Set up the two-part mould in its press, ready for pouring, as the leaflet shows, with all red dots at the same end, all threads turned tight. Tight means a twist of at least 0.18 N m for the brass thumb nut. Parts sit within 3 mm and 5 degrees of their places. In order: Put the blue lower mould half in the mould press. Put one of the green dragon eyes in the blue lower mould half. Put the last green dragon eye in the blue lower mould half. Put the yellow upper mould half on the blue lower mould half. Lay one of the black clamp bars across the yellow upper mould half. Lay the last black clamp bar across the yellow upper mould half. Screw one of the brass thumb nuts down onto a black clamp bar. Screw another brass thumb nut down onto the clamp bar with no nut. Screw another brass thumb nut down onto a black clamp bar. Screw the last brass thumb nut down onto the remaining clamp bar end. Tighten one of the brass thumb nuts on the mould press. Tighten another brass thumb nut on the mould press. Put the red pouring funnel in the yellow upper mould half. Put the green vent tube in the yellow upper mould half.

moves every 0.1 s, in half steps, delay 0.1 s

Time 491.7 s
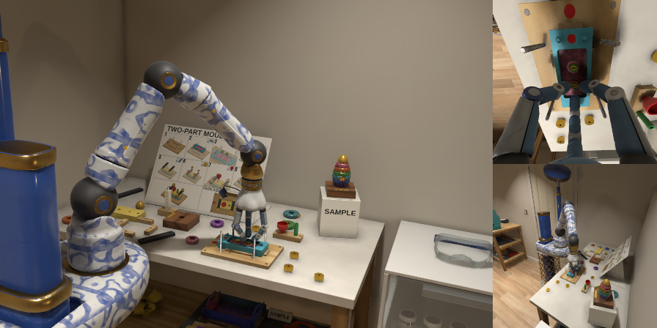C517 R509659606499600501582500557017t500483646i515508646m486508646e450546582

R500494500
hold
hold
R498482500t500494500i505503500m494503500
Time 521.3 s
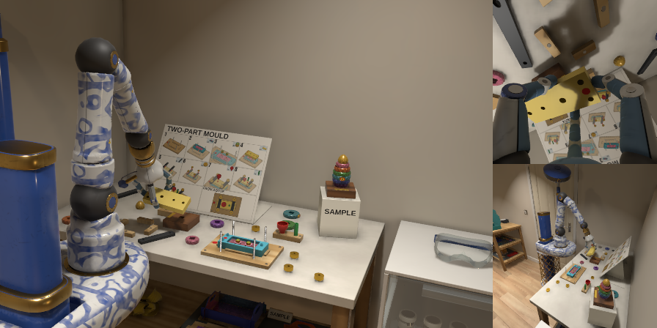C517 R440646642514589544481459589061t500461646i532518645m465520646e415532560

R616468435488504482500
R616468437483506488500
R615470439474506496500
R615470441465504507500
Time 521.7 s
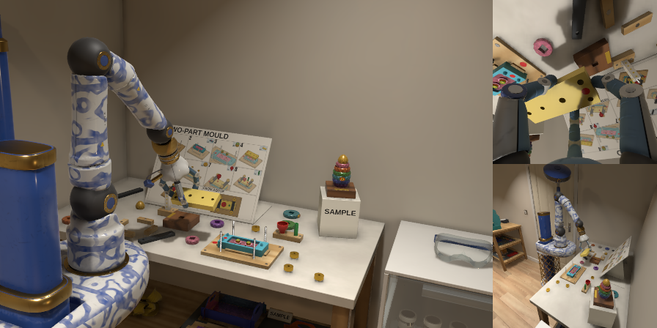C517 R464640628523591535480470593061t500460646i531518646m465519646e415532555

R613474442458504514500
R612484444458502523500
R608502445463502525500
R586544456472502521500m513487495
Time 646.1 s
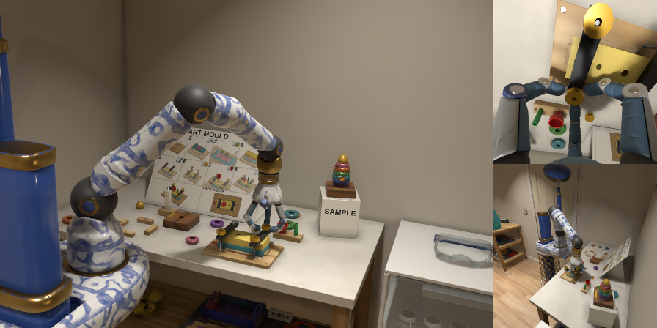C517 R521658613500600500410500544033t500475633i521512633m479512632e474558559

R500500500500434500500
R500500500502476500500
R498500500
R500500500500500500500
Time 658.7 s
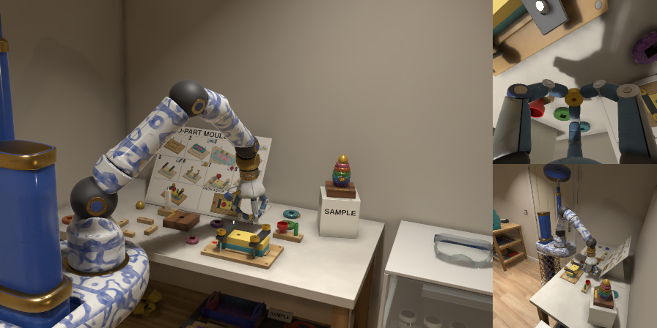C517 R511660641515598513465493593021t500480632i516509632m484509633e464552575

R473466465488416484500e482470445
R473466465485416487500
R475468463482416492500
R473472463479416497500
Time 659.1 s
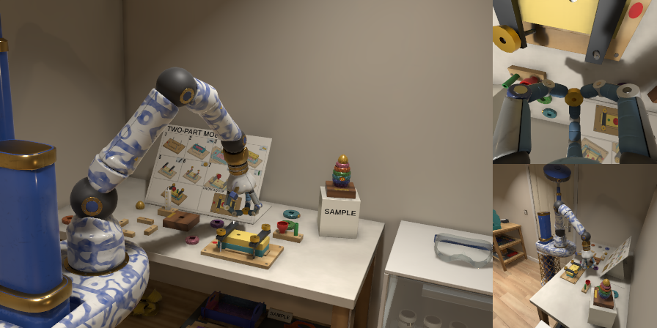C517 R505653633518597515417507556021t500480632i516509632m484509633e460547565

R470474462475420508500
R472482461473428517500
R477500466478440518500
R482518476485454514500
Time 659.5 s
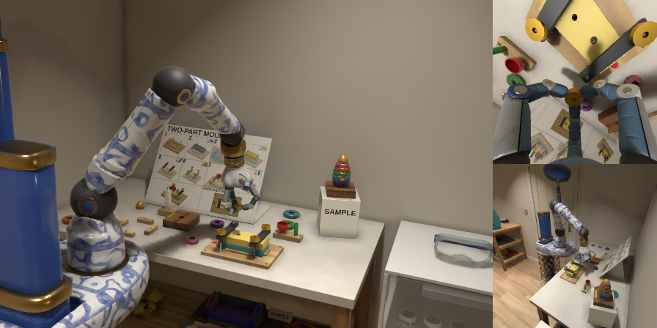C517 R499649625506600505400506502021t500480632i516509632m484509633e463548559

R488526486492474508500
R495524495497490505500
R500514500
R500504500500498500500i495497497
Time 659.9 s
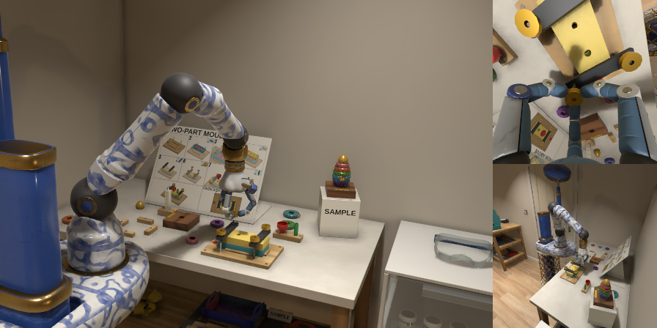C517 R497653622501600501401501485021t500480632i516509632m484509633e466551559

hold
hold
hold
R500502500
R500504500
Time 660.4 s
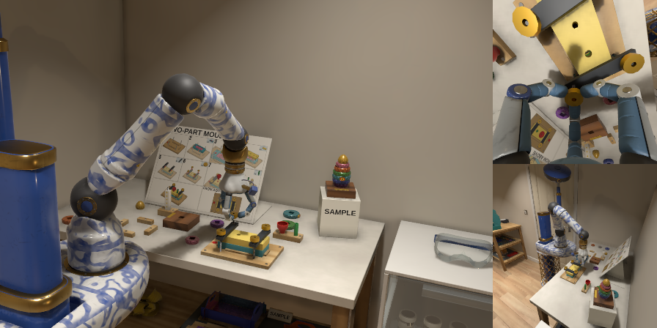C517 R497654622501600501401501484021t500480632i516508632m484509633e466551559

R500508500502500500500
R500510500
R500512498
R500512500
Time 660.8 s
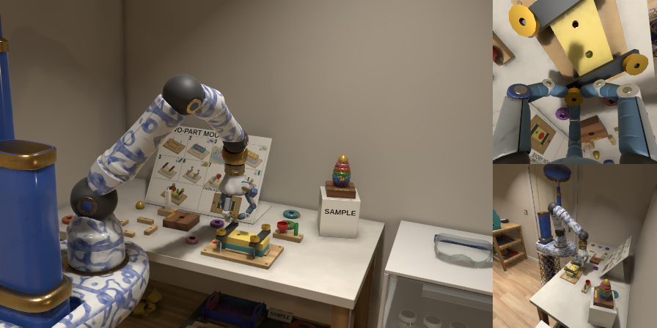C517 R497655622501600501401501484021t500480632i516508632m484509633e467551559

R500510500
R500506500
hold
hold
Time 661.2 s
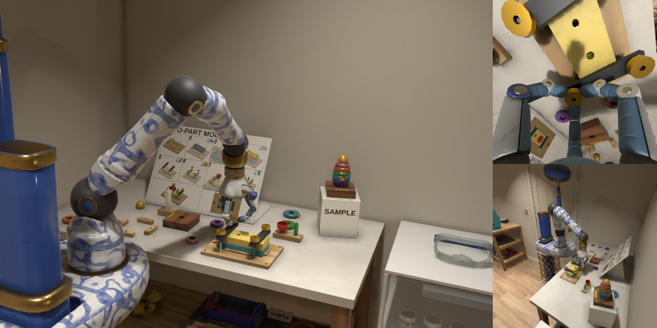C517 R497657622501600502401501484021t500480632i516508632m484509632e468552559

R500500500498548500500
R500498500499596502500
R500498502499616502500
R502498500498616500500e481490523
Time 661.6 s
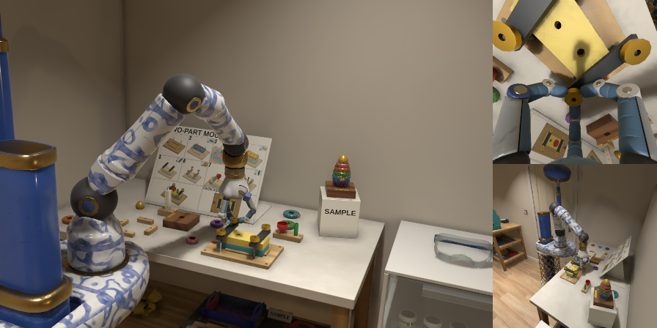C517 R497657623500600501404500528021t500480632i516508632m484509632e464550564

R502498500500616500500i495498498m505496497
R500498500500616500500
R500498498500616500500
R500498498500618500500m504496496
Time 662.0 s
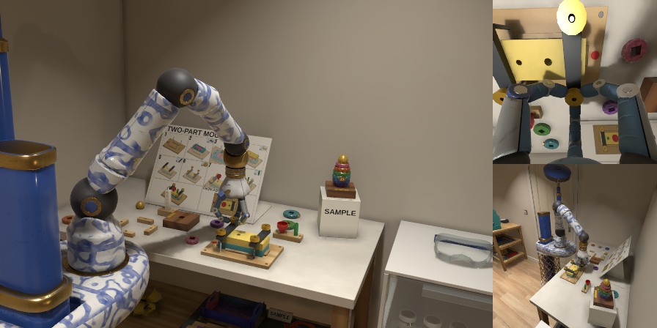C517 R497657623500600500458500591022t500480632i516508632m484509633e460548569

R500498498500616500500t500502499i496498497
R500500498498616500500
R500498498500616500500
R500498498500618498500i495497497
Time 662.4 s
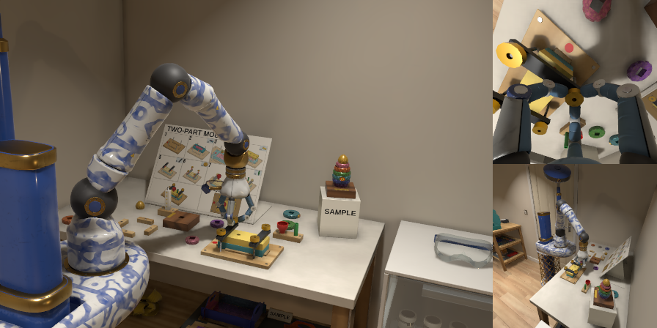C517 R497658623499600500550500587022t500480632i517508632m484509632e455546574

R498498499500618500500t500503499i494497497m505495496e485496516
R498498499500616500500m506495496
R498498499500616500500
R498498499500616500500m505495496
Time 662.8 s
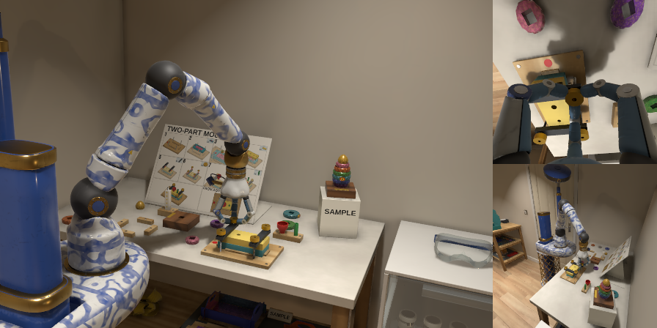C517 R497658623500600501595500530022t500480632i516508632m484509632e452545578

R498498499500616500500
R498500499500616500500i495497497m505496497
R498500500498618500500m504496497
R498498500498618500500t500502498i495498497
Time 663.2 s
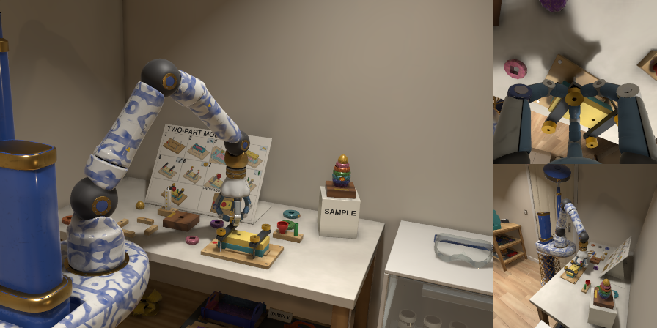C517 R497658622499600501585501448022t500480632i517508633m484509632e449545582

R498500500500616498500e485500516
R496500501500616498500
R498498500500616500500t500502499
R498498500500616500500t500503499i494498497
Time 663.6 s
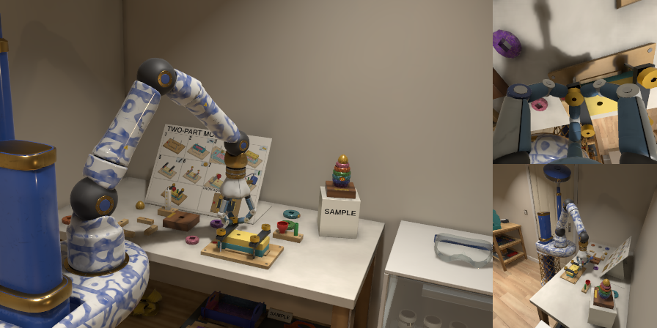C517 R497658622499600501516501401022t500480632i517508632m484509632e445545586

R498498500500616500500m505496497
R499500502498608500500
R500500502498568500500
R500498502500526498500m504496497
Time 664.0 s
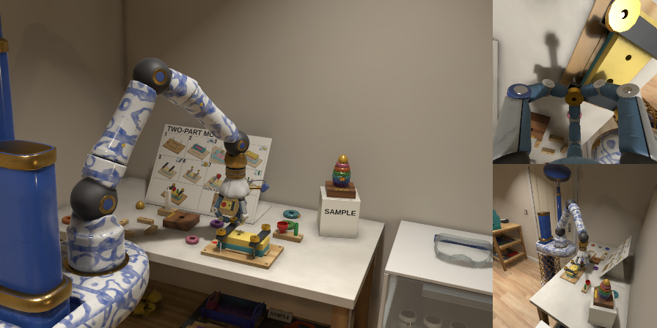C517 R497658622499600501441500419022t500480632i516509632m484509632e442546590

Ri495497497
R500498500500500500500t500502499
Ri496498498m503497498
R500500500500498500500t500501499i499500499m501499499
R500500500500492500500t500499500i500501500m500501500
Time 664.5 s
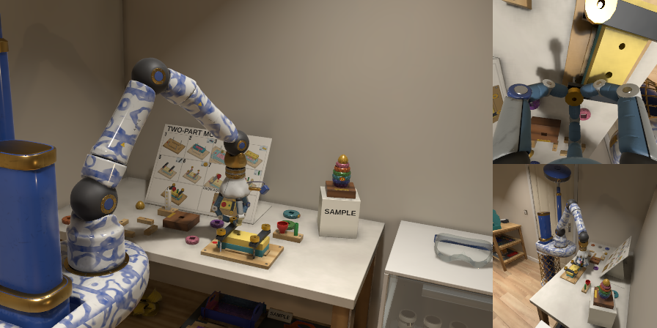C517 R497658622499600501437500422022t500480632i517508633m484509632e442546590

R500498500500470500500i501501500m499501500
R500498500500446500500t500498500i502501500m498501500e511498487
R498500500500416500500t500497500i502501500m498501500
R500500500500394500500t500496500i503502500m497502500
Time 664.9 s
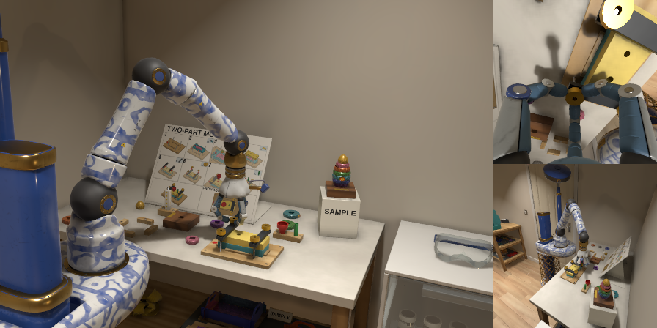C517 R497658622499600501470501405027t500477632i519510633m482510633e444545588

R500500500500384500500
R500500500500382500500t500499500i503501500m498501500
R500500500500382500500
R500500500500382500500i501501500m499501500e521500476
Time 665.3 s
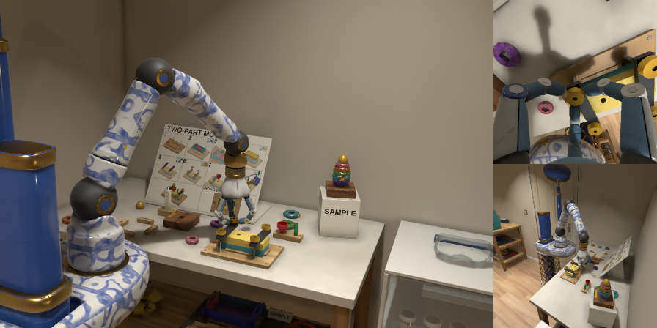C517 R497658622500600501552501415033t500475632i522512633m479512633e447545584

R500500500500380502500
R500500500500380502500
R500500500500382500500
R500500500500382500500
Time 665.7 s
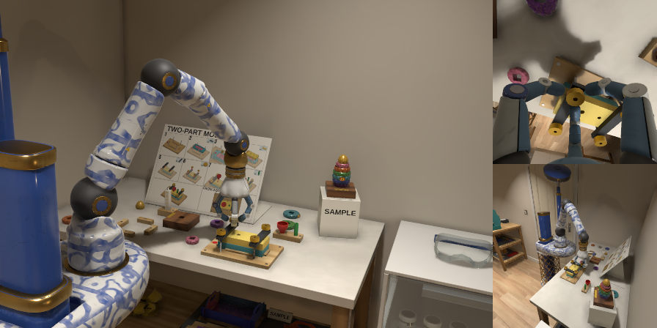C517 R497658623499600500597501475034t500475632i522513633m479513633e451545579

R500500500500382500500
R500500500500382500500
R500498500500382500500
R500498500500380502500e522506474
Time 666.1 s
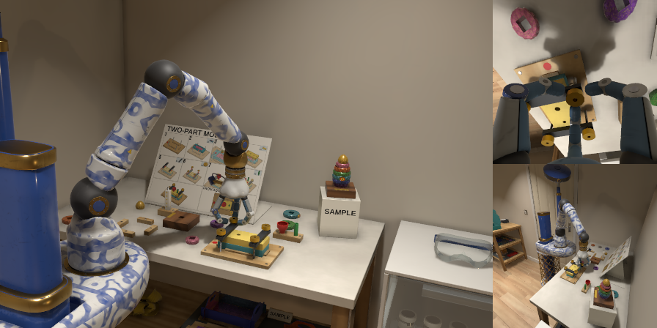C517 R497658623500600500575500566034t500475632i522513633m479513633e454545575

R500500500500382502500
R500500500500382500500
R500500500500382500500
R500500500500382500500
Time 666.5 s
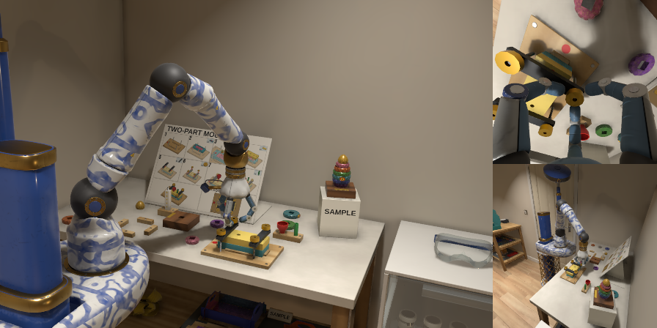C517 R497658623500600500509500600034t500475632i522513633m479513633e458547571

R502500500500380500500
R500500500500380500500e526512473
R500500500500382500500
R500500498500382500500
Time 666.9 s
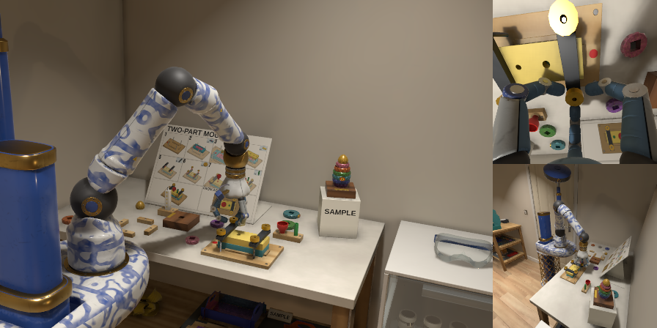C517 R497657623500600500429500571034t500475632i522513633m479513633e463549565

R498500500500382500500
R498500500500382500500e530520470
R500500500500382500500
R502500500500382502500
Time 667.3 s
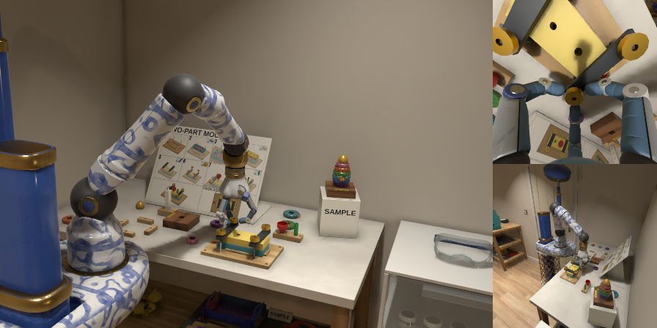C517 R497657623500600500400500492034t500475632i522513633m479513633e469553559

R500500500500382502500
R500500500500390500500
R500500500500430500500
R500500500500472500500
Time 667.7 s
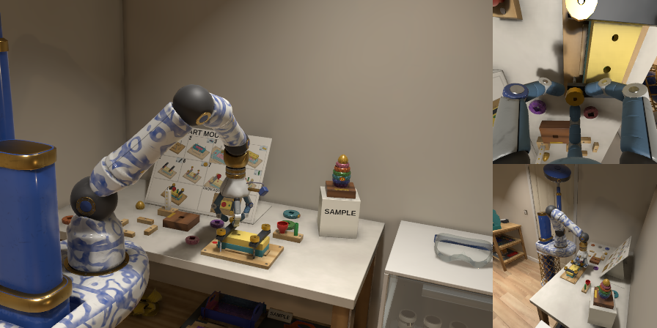C517 R497657622500600500437500423034t500475632i522513633m479513633e474558555

hold
hold
R500500500500504500500t500503500i497498500m503498500
R500500500500506500500t500505500i495497500m504497500
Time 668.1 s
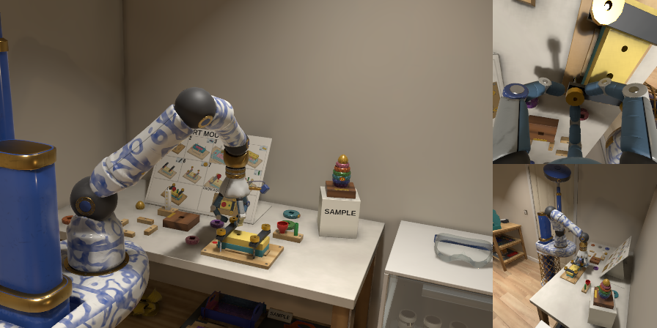C517 R497657623500600500441500419034t500475632i522513633m479513633e474558555

R500498500500508500500t500505500m504497500
R498498499500516500500t500504500i496498500m503498500
R498500500500552500500t500501499i496498498m504498498
R500500500500590500500t500504497i492495495m508496495
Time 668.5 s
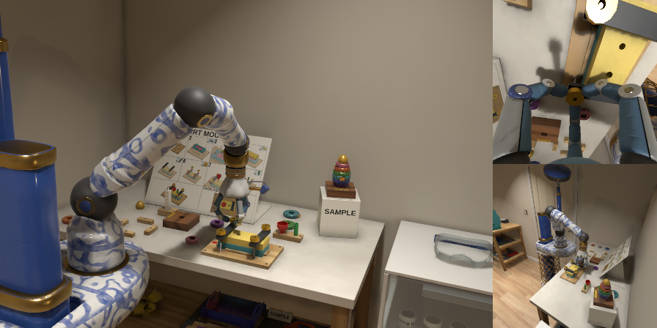C517 R497657622500600500432500427024t500480633i517510633m483510633e472556556

R500500500500610500500t500507495i488494491m511494492
R500500500500614500500i489494493m509494494e475480523
R500498500500616500500t500505497i491496494m508495495
R500498500500614498500i492496495m507496496
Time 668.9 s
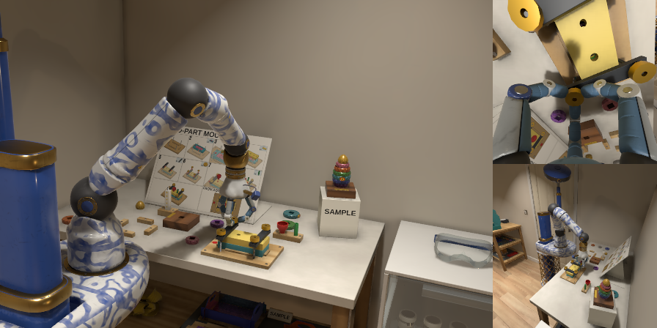C517 R497658623500600500400500497021t500481631i516509632m484509631e467552561

R500498500500614498500m506496496
R500498500500614500500t500504498i493496496
R500498498500616500500i494497496m505497497
R500498498500614500500
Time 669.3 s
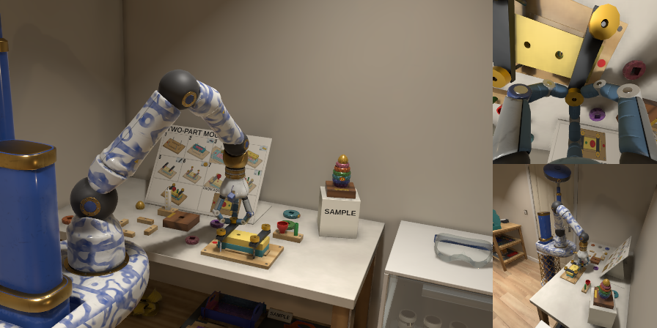C517 R497658623500600500439500579021t500480632i516509632m484509632e461548567

R500498498500614500500t500503498e484492518
R500498498500614500500i495497497
R500500498500614500500
R498498499500614500500
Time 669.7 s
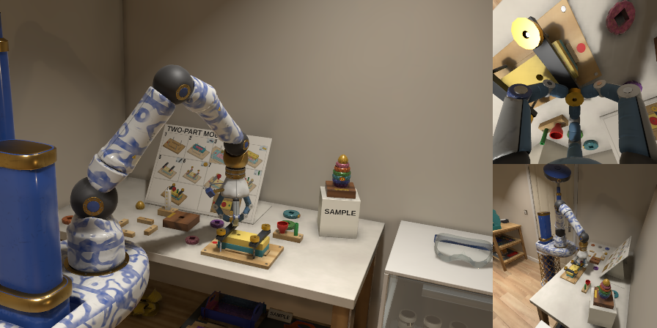C517 R497658623500600500507500600022t500481631i516509632m484509632e457547572

R498498499500616500500
R498500499500614500500
R498498499500614500500
R498498499500614500500
